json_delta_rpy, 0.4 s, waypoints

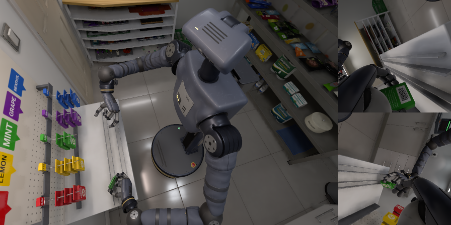R 487 -81 235, 70 42 -57, -62 75 -22, 75, tips 15 2 125, 24 91 126, 7 92 126, -10 40 66, -21 39 60. L 522 203 66, 77 -49 -42, 60 78 19, 47, tips 15 -15 124, 23 -77 125, 7 -77 125, -10 -42 56, -22 -41 51. Base. Camera 346 311 948, -23 -42 -88, -94 31 9

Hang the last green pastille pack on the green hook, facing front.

{"right": {"position": {"x": -11.2, "y": 10.9, "z": -3.4}, "rotation": {"roll": -4.5, "pitch": -4.0, "yaw": 16.3}, "thumb": {"thumb_x": -0.2, "thumb_y": 0.1, "thumb_z": 0.0}, "index": {"index_x": -0.1, "index_y": -0.1, "index_z": -0.1}, "middle": {"middle_x": 0.0, "middle_y": 0.2, "middle_z": 0.0}, "ring": {"ring_x": 0.0, "ring_y": -0.1, "ring_z": 0.0}, "little": {"little_x": 0.3, "little_y": 0.0, "little_z": 0.0}}, "left": {"position": {"x": -14.2, "y": -38.9, "z": 20.1}, "rotation": {"roll": 6.1, "pitch": -3.2, "yaw": -16.0}, "grip": 0.34, "thumb": {"thumb_x": 0.8, "thumb_y": -11.9, "thumb_z": -1.6}, "index": {"index_x": 0.0, "index_y": 6.3, "index_z": -0.7}, "middle": {"middle_x": -0.2, "middle_y": 6.2, "middle_z": -1.5}, "ring": {"ring_x": -0.8, "ring_y": -0.7, "ring_z": -0.6}, "little": {"little_x": 0.2, "little_y": -0.6, "little_z": -0.6}}}
